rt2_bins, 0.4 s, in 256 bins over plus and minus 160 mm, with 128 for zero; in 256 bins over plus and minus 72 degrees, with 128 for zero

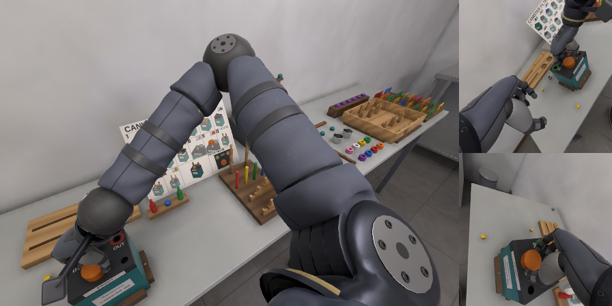R 444 -6 173, 0 0 -100, 81 58 -1, 25, tips 15 19 124, 15 74 125, 6 45 63, -10 42 56, -22 42 51. L 419 200 292, 0 0 -100, -76 65 0, 28, tips 15 -17 124, 15 -77 125, 7 -44 74, -10 -40 66, -21 -39 59. Base. Head -49 39. Camera 106 -64 628, 51 -58 -63, -75 -66 0

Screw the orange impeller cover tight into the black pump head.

0 128 128 128 129 128 48 227 127 128 128 128 128 128 128 128 128 128 128 128 128 128 128 128 128 128 128 128 128 180 128 128 128 128 128 128 128 128 128 128 128 128 128 128 128 128 128 128 128 128
